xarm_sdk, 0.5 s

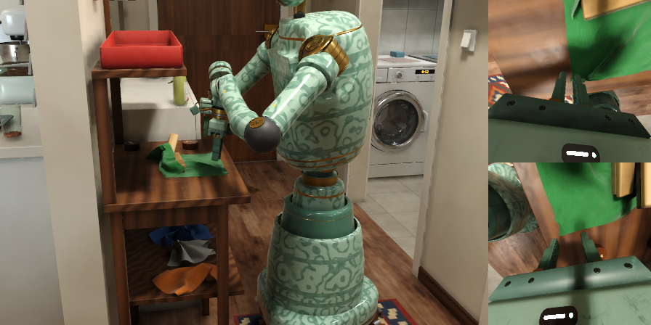R 365 -100 855, 16 1 -99, 99 1 16, 42. L 380 125 846, 15 -1 -99, -39 -92 -5, 14. Base. Camera 572 1622 1324, -17 -93 -31, -98 18 0
right.set_servo_cartesian([364.9, -99.6, 854.5, 171.0, -0.6, 90.8])
right.set_gripper_position(326)
left.set_servo_cartesian([380.4, 125.2, 846.4, -177.0, -7.9, -23.3])
left.set_gripper_position(112)
base.move(0.0, 0.0, 0.0)

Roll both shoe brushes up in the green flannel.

right.set_servo_cartesian([382.2, -96.6, 873.5, 166.1, -0.7, 90.9])
right.set_gripper_position(357)
left.set_servo_cartesian([412.8, 124.7, 846.3, -172.0, -8.1, -43.6])
left.set_gripper_position(90)
base.move(0.1, -0.1, 0.0)
